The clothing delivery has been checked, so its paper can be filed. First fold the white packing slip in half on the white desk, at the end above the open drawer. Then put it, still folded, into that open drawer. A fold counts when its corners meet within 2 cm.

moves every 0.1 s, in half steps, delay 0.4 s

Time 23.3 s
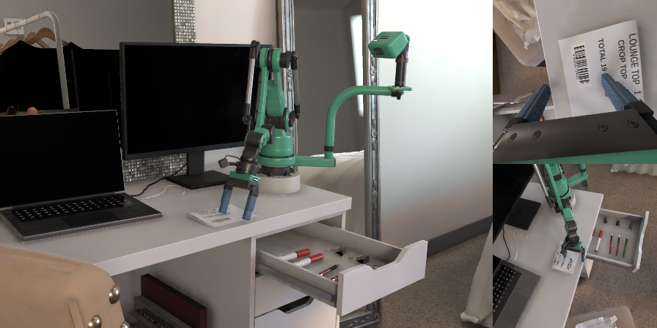C512 R496600571475593471433505574076

R535502462502500496500
R526502471503500499500
R515502483508500506500
R505502494516500513500
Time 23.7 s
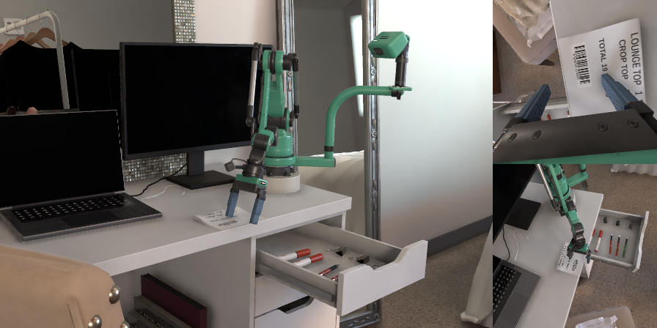C512 R501601565476593473434505575076

R500504500522500518500
R499508502525500522500
R497512501528500525500
R496514503528500528495
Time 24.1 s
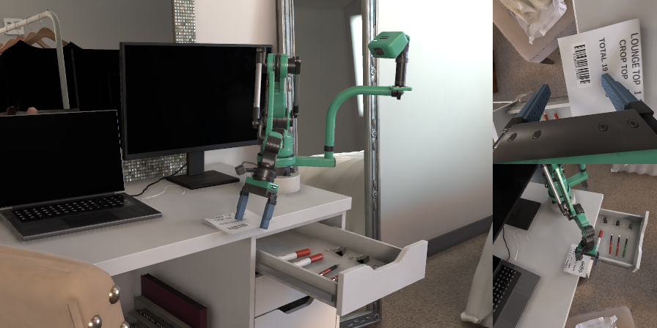C512 R506601560473594478434499575076

R496512504530500529500
R495512506533500528492
R495510506531502527500
R495508506529500526489
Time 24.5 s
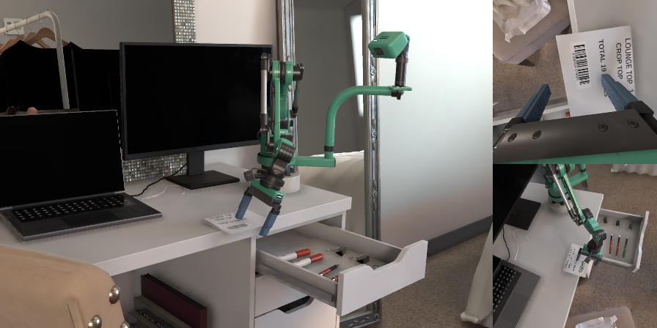C512 R505603560458591496436473572076

R495506506525500522500
R497504505520500517479
R496502504514500512500
R498506504508500506482
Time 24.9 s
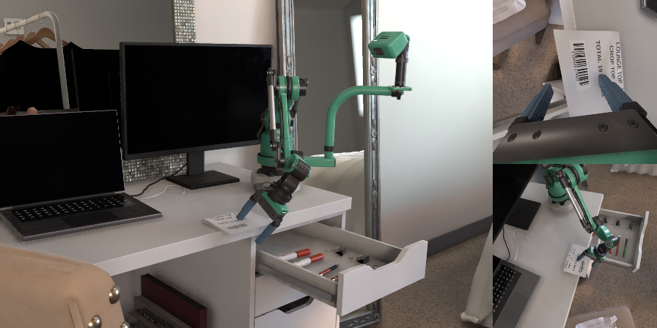C512 R504605561440578516445445563064

R492500507503500504500
R492500507499498497490
R492496507497500496490
R496496504496500496490
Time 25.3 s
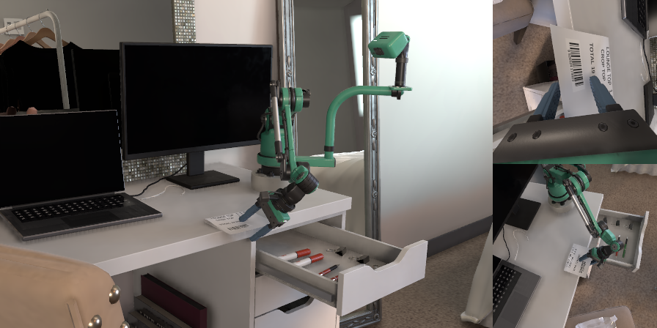C512 R503605563430566528454429553036

R500490500496500498490
R502486496498500499492
R503484495500500500494
R506486492
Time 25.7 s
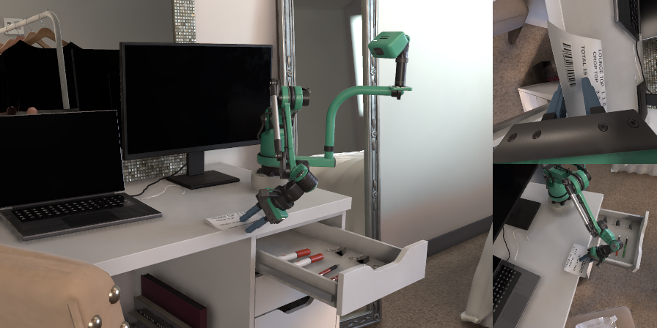C512 R502603564430566528454428552018

R506490492500500500495
R505494494
hold
R501498498
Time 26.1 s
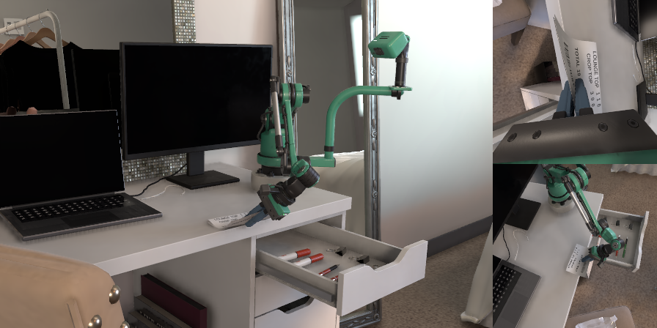C512 R503600562430566527453429553003

R496486503497500496500
R491472509493500492500
R488454514488500489500
R487444516486500488500
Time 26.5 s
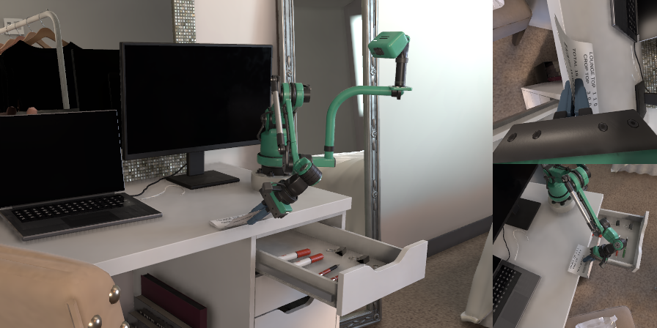C512 R504599561430566527453429553002

R486452515489500490500
R490468511492500494500
R495482506
hold
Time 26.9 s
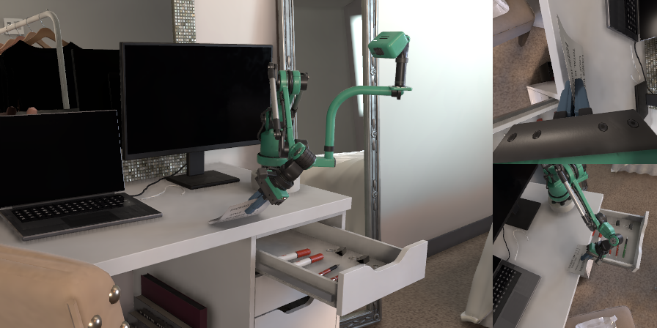C512 R502592564434572522449436558002

hold
hold
R513498509497500496500
R529496519496500496500
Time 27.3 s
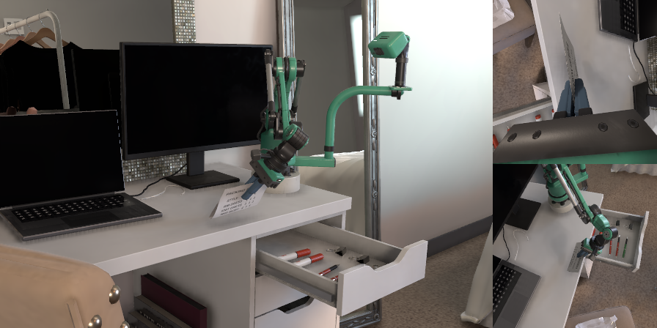C512 R501586566438576519447441561002

R548496533492500494500
R567496545491500491500
R585494550488500487500
R597496547487500487500
R604502535487502487500
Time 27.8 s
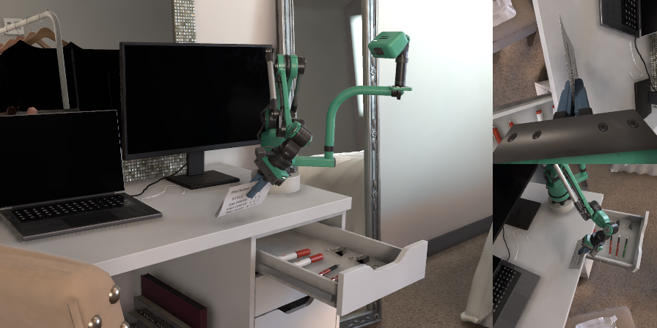C512 R505585568439577517445444562002

R605506519488502489500
R607510505488500489500
R603516496490500488500
R594534492490500488500
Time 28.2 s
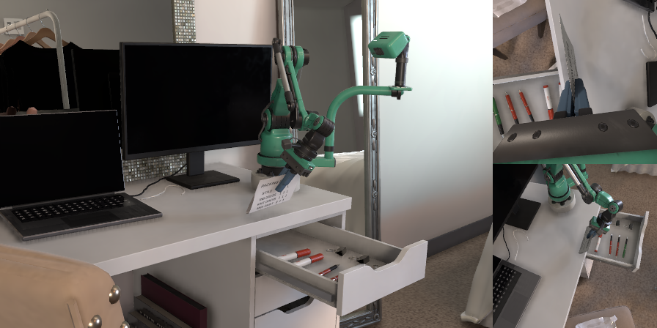C512 R523584578446583509441454566002

R575554493489500490500
R549572496492500494500
R523582498496500496500
R507588499496500496500
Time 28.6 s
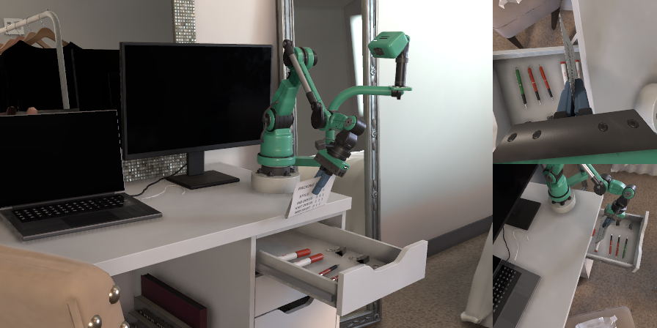C512 R546587579452588502438465570002

R503586499
R501574498497500496500
R502560496
R506548492
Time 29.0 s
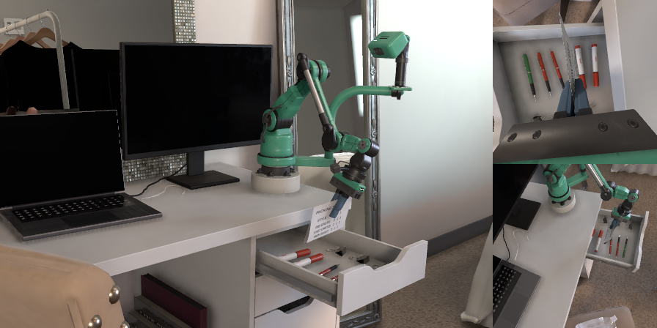C512 R555603579456590497437471572002

R513538488
R515532483
R516528481
R515526483
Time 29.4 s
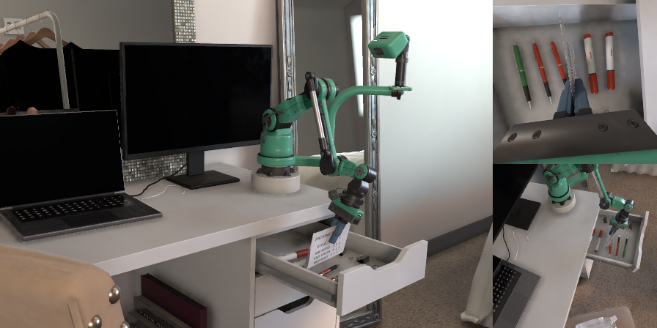C512 R555619578458591496436474572002

R513522487
R506512492
R502504496
hold
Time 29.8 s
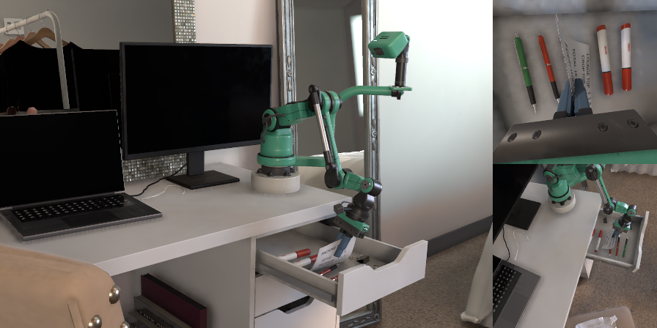C512 R558626574458591496436473572002

hold
hold
hold
R504502497496500496537
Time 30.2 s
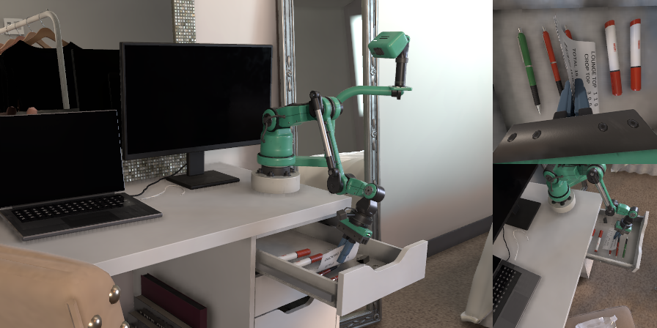C512 R560628573458591496436474572002

R508502493492500494540
R512502486491500491540
R514504482488500489540
R513502484488500489540
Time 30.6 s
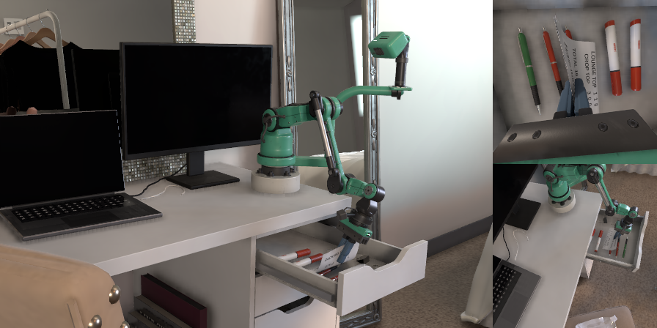C512 R560628573458591496436474572002

R510500489489500490533
R505498494492500494500
R503494499496500496500
R500482500496500498500
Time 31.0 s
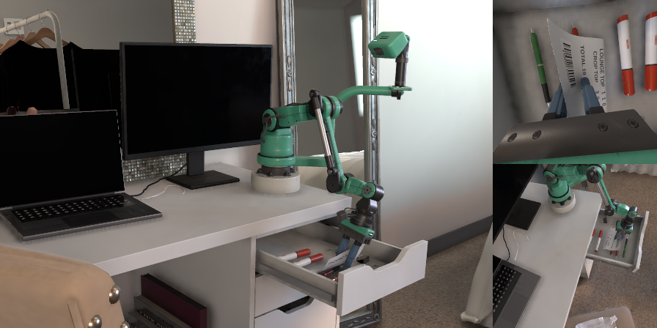C512 R562629570465593488435485574030

R500468500498500499500
R500448500497500496500
R498430499496500496506
R497418496496500496500
